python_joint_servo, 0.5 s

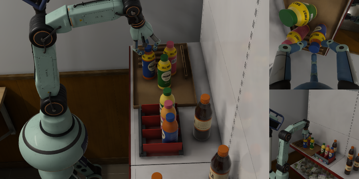R joints -9 -6 87 7 79 -149, 417 95 174, 23 18 -96, -91 40 -14, 46, tips 0 -31 146, 27 15 146, -27 15 146. Torso joints 304. Base. Camera 393 -1190 1199, -3 71 -70, 100 -2 -6
arm.servo_j([-0.152, -0.106, 1.520, 0.131, 1.373, -2.604])
arm.gripper.move(0.046)
arm.move_thumb(0.000, -0.031, 0.146)
arm.move_index(0.027, 0.015, 0.146)
arm.move_middle(-0.027, 0.015, 0.146)
torso.move(0.304)
base.move(0.000, 0.000, 0.000)

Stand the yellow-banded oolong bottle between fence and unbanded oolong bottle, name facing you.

arm.gripper.move(0.035)
arm.move_thumb(0.000, -0.024, 0.147)
arm.move_index(0.021, 0.013, 0.146)
arm.move_middle(-0.023, 0.012, 0.146)
